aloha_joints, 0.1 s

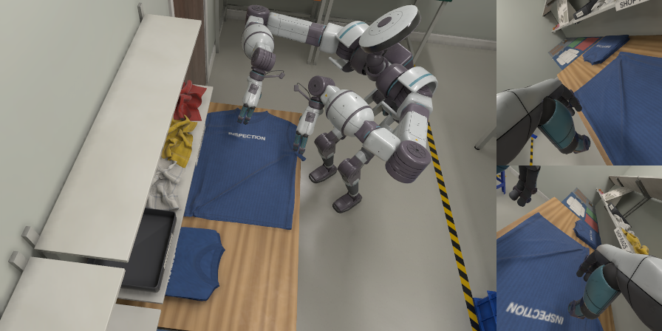R joints 125 55 -77 118 72 -70 23, 725 -150 978, 13 -13 -98, 77 64 2, 59, tips 21 18 153, 30 98 155, 6 98 155. L joints 141 38 -91 130 75 -112 126, 609 95 977, 1 0 -100, -76 -65 -1, 59, tips 21 -18 153, 30 -98 155, 5 -98 155. Torso joints 290. Base. Camera 1409 787 2194, -36 -46 -81, -84 54 7
[2.458, 0.666, -1.595, 2.265, 1.307, -1.962, 2.203, 0.50, 0.021, -0.018, 0.153, 0.030, -0.098, 0.155, 0.005, -0.098, 0.155, 2.190, 0.961, -1.336, 2.067, 1.260, -1.227, 0.394, 0.50, 0.021, 0.018, 0.153, 0.030, 0.098, 0.155, 0.006, 0.098, 0.155, 0.290, 0.000, 0.000, 0.000]

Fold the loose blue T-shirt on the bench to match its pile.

[2.458, 0.665, -1.595, 2.265, 1.308, -1.963, 2.203, 0.50, 0.021, -0.019, 0.153, 0.030, -0.098, 0.155, 0.005, -0.098, 0.155, 2.189, 0.962, -1.336, 2.067, 1.260, -1.226, 0.393, 0.49, 0.021, 0.019, 0.153, 0.030, 0.098, 0.155, 0.006, 0.098, 0.155, 0.290, -0.001, -0.024, 0.033]
